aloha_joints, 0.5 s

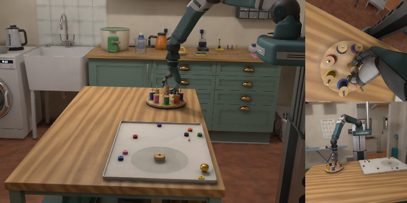R joints 34 73 73 35 161, 554 -343 951, 58 -16 -80, -77 21 -60, 36, tips 16 20 124, 25 71 125, 6 72 124. Torso joints 911. Base. Camera 399 1516 1469, 12 -94 -31, -99 -13 2
[0.602, 1.273, 1.271, 0.604, 2.809, 0.38, 0.016, 0.020, 0.124, 0.025, 0.071, 0.125, 0.006, 0.072, 0.124, 0.911, 0.000, 0.000, 0.000]

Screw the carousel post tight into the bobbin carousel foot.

[0.656, 1.296, 1.212, 0.633, 1.876, 0.49, 0.016, 0.016, 0.125, 0.023, 0.077, 0.125, 0.007, 0.077, 0.125, 0.911, 0.000, 0.000, 0.000]
